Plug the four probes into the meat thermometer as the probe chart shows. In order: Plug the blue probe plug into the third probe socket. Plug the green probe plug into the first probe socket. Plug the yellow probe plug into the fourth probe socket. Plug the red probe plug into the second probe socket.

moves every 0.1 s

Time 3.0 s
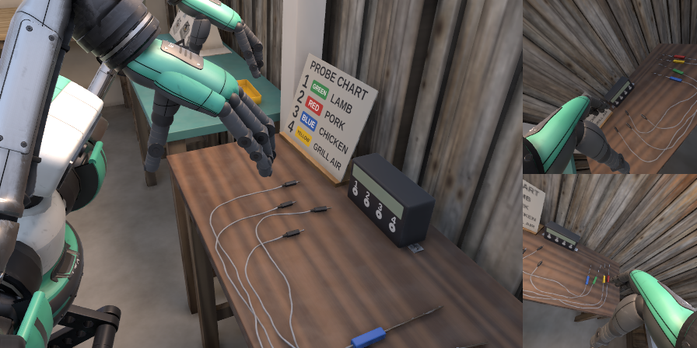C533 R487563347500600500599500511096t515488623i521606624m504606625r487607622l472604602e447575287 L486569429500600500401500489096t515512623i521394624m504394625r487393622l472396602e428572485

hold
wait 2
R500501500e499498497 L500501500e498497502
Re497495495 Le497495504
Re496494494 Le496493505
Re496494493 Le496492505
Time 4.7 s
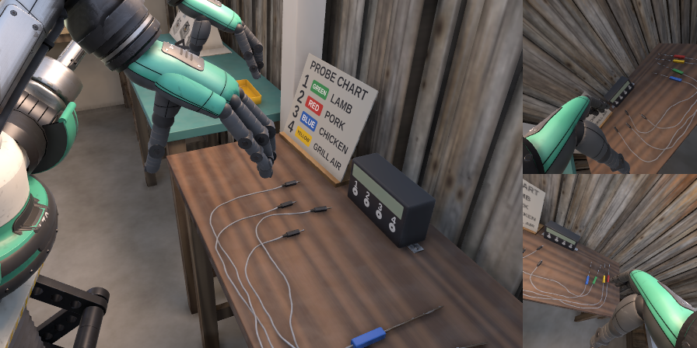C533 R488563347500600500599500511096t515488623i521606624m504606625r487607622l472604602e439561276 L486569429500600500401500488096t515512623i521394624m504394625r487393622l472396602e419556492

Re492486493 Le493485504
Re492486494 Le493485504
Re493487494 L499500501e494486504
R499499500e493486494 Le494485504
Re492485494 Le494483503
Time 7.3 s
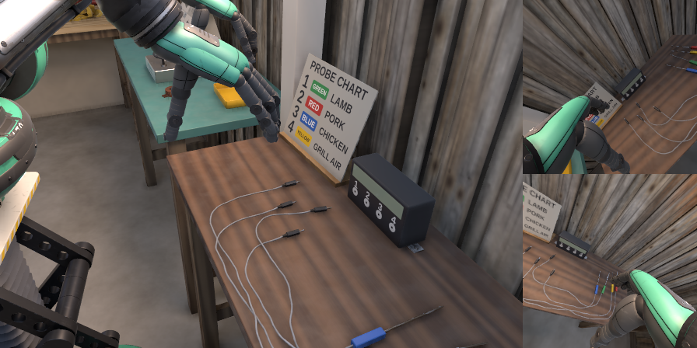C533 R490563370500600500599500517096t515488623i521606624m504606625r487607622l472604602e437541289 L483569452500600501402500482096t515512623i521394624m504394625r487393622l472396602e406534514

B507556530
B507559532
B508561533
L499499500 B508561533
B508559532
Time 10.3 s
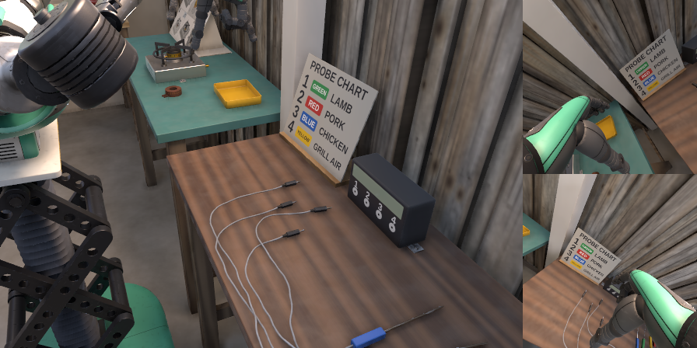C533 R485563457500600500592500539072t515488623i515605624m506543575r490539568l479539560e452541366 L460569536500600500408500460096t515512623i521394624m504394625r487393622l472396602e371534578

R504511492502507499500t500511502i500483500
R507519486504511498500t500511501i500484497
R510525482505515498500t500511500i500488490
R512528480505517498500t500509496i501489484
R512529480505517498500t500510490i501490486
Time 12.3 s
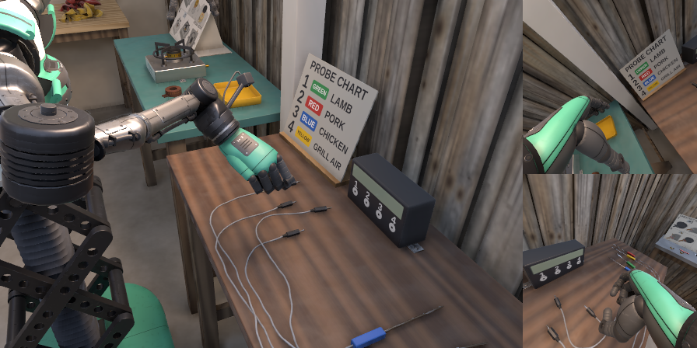C533 R510624420533592521566494425013t517527606i517567607m506544574r490540567l479539560e444564352 L460569536500600500408500460096t515512623i521394624m504394625r487393622l472396602e371534578

R508542495506518497500r500500499e521502518
R506542499505516497500e521506519
R505538501504514498500
R503530502504511499500
R502520501503507499500
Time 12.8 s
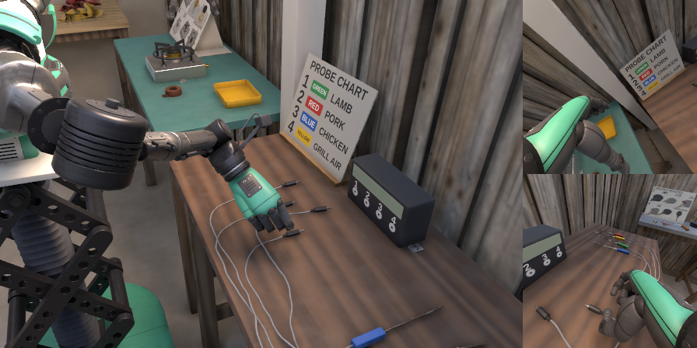C533 R514645419542589519542499409013t517527606i517567608m506544575r490540566l479539560e454567363 L460569536500600500408500460096t515512623i521394624m504394625r487393622l472396602e371534578

R501511500501504499500
hold
hold
hold
hold
hold
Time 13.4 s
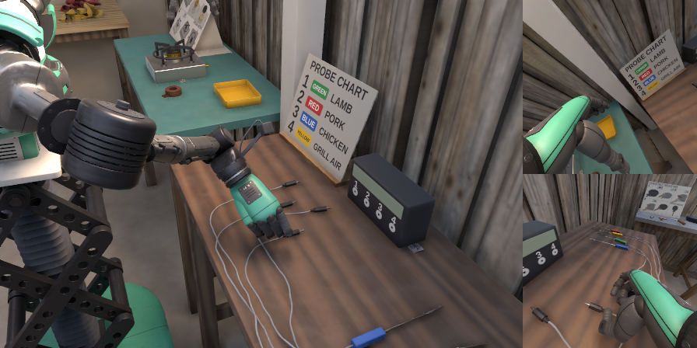C533 R514648419544588518539500408013t517527606i517567608m506544575r490540566l479539560e456568364 L460569536500600500408500460096t515512623i521394624m504394625r487393622l472396602e371535578

R507503505500501501500
R513507509
R513510510500501500500
R510511507
R505510504
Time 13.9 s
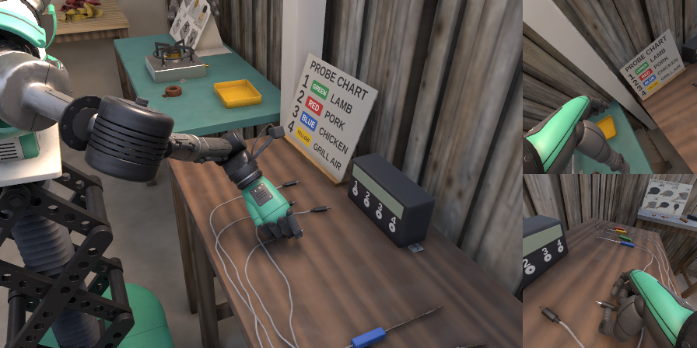C533 R520652423543588517537500407013t517527606i517567608m506544575r490540566l479539560e460570370 L460569536500600500408500460096t515512623i521394624m504394625r487393622l472396602e371535578

R501507501
hold
R500501499
hold
hold
hold
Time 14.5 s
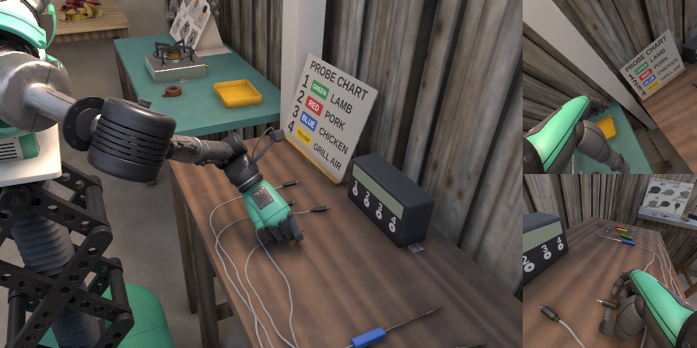C533 R520655423544588518538500407013t517527606i517567608m506544575r490540566l479539560e460571371 L460569536500600500408500460096t515512623i521394624m504394625r487393622l472396602e371535578

R499502500
R499504500
R500505500
R500506500
R500506500
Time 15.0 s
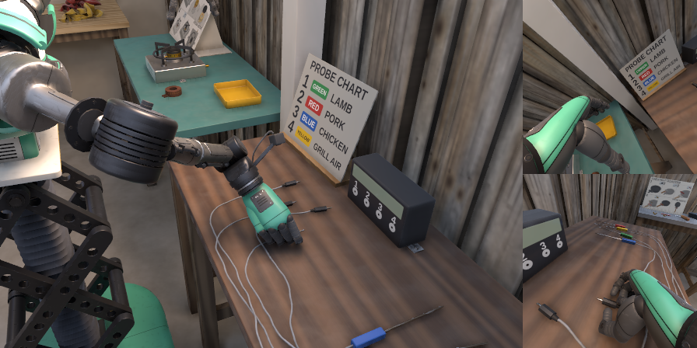C533 R520657423544588517537500407013t517527606i517567608m506544575r490540566l479539560e461572372 L460569536500600500408500460096t515512623i521394624m504394625r487393622l472396602e371535578

R500505500
R500505500
R500500500
R500499500
hold
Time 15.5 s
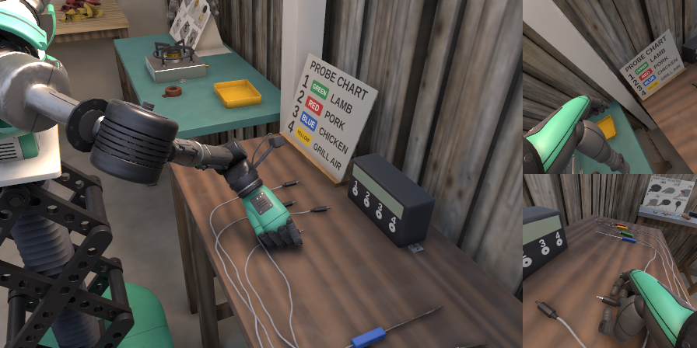C533 R520658423543588518538500407013t517527606i517567607m506544575r490540566l479539560e461572372 L460569536500600500408500460096t515512623i521394624m504394625r487393622l472396602e371535578

hold
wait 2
Rt500501500i500499500
Rt500505500i500495500
hold
Ri500495500
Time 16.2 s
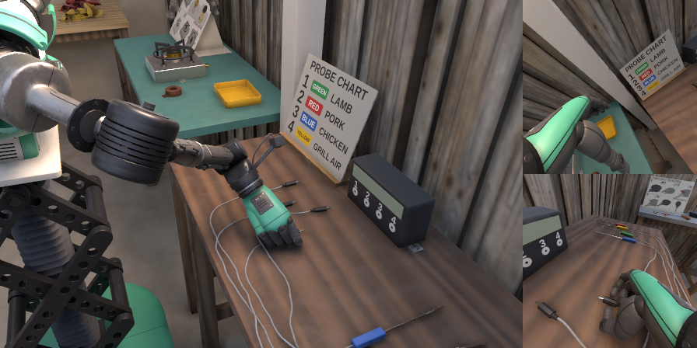C533 R520658423544588518538500407008t518530606i518564608m506544575r490540566l479539560e461572372 L460569536500600500408500460096t515512623i521394624m504394625r487393622l472396602e371535578

Ri501495500
Rt500501500i501495500
Rt500502500i501495500
Rt500503500i500495500
Rt500503500i500495500
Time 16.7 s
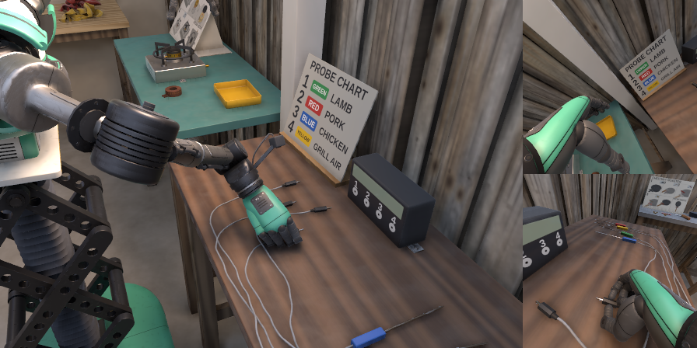C533 R520658423544588518538500407002t518533607i519558608m506544575r490540566l479539560e461572372 L460569536500600500408500460096t515512623i521394624m504394625r487393622l472396602e371535578

Rt500500499i500499499
Rt501503497i501497497m500500498r500501498l500500498
Rt501506496i501495496m500500497r500500497l501500497
Rm500500497
R499494500t500506498i501493497m500500497r500500497l501501497
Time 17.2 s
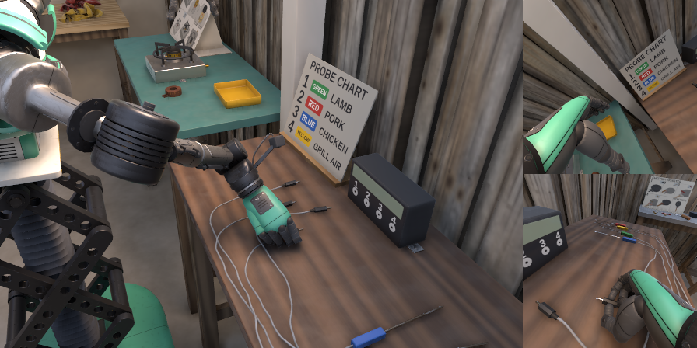C533 R520658423543588518538500407001t518534605i519557607m506544572r490540564l479539558e461572372 L460569536500600500408500460096t515512623i521394624m504394625r487393622l472396602e371535578

R500487500m500500497r500500497
R510479500m500500497l500500498
R525474499m500500497r500500497l500500498
R538478499
R546487499m500500497r500501497l500501498
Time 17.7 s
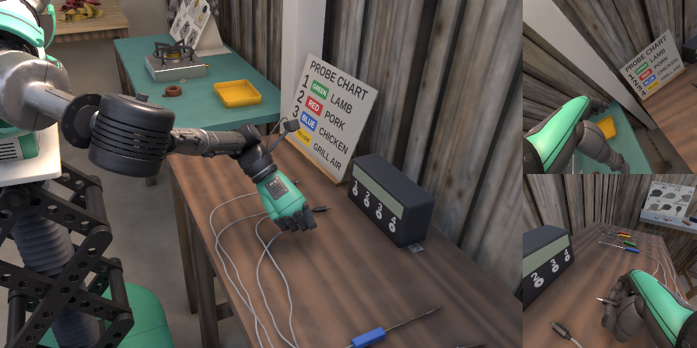C533 R530648423543588518537500407001t517534606i519556607m507544568r490540559l479540554e461569372 L460568535500600500408500460096t515512623i521394624m504394625r487393622l472396602e371534578

R549493499
R549496500500499500500m500500497r500501498l500501498
R542504502
R531513504
R521513505m500501498r500501499l500501499
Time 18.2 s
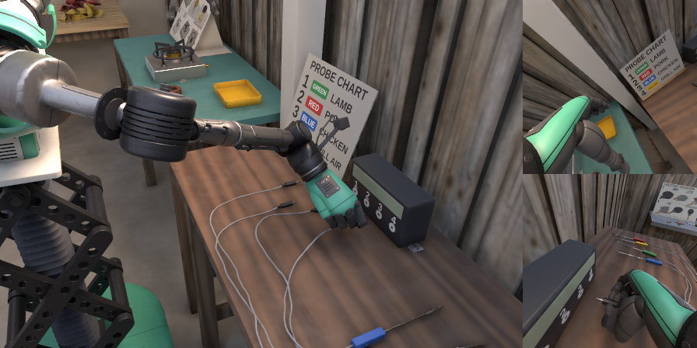C533 R553649423543589518538501408001t517534606i519556607m507544564r490541557l478541552e467572384 L460569536500600500408500460096t515512623i521394624m504394625r487393622l472396602e371534578

R513507505
R506503503
Rt501506497r499502499
R500500500
hold
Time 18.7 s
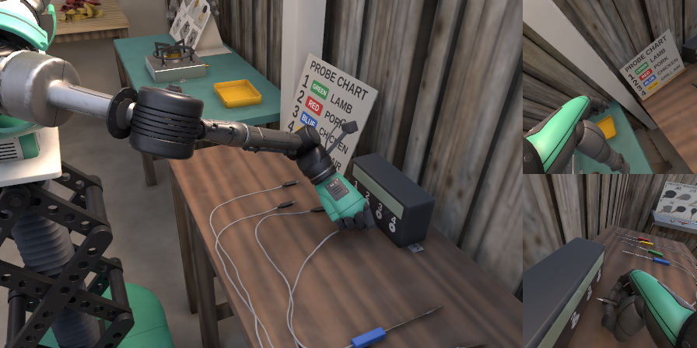C533 R557651424543588518538500408001t518534606i519556607m507545563r490543556l478542551e468573389 L460568536500600500408500460096t515512623i521394624m504394625r487393622l472396602e371534578

hold
hold
R501500501500501501500
R503499502500503501500
R504498502499505502500
